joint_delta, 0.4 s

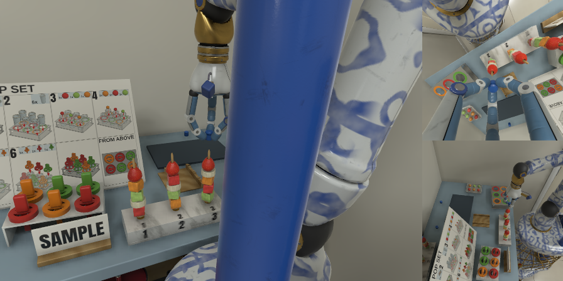R joints -41 -19 -31 123 -11 74 -16, 325 1 215, 1 -1 -100, 86 51 0, 13, tips 0 -13 147, 13 8 146, -13 7 146. Torso joints 474. Base. Camera -178 248 438, 82 -41 -40, -43 -90 5

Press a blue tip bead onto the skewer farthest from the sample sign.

R505503519540481465526487t500505498i495497497m506497497
